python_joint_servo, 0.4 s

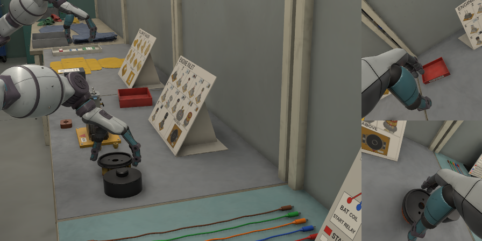R joints 141 84 -124 130 -136 73 -92, 597 -441 53, 0 0 -100, 85 -53 0, 119, tips 22 -13 152, 34 129 154, 9 129 154. L joints 92 73 -32 127 74 -94 44, 607 360 314, 0 0 -100, -100 0 0, 70, tips 21 -13 153, 34 -103 155, 9 -103 154. Torso joints 384. Base. Camera 382 -1827 628, 28 91 -31, 95 -31 -3
right.servo_j([2.465, 1.467, -2.173, 2.268, -2.366, 1.270, -1.607])
right.gripper.move(0.119)
right.move_thumb(0.022, -0.013, 0.152)
right.move_index(0.034, 0.129, 0.154)
right.move_middle(0.009, 0.129, 0.154)
left.servo_j([1.605, 1.280, -0.555, 2.218, 1.287, -1.640, 0.773])
left.gripper.move(0.070)
left.move_thumb(0.021, -0.013, 0.153)
left.move_index(0.034, -0.103, 0.155)
left.move_middle(0.009, -0.103, 0.154)
torso.move(0.384)
base.move(0.000, 0.000, 0.000)

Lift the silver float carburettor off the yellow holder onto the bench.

right.servo_j([2.497, 1.469, -2.118, 2.289, -2.300, 1.324, -1.648])
right.move_middle(0.009, 0.128, 0.154)
left.servo_j([1.604, 1.281, -0.554, 2.218, 1.288, -1.638, 0.773])
left.move_thumb(0.022, -0.012, 0.153)
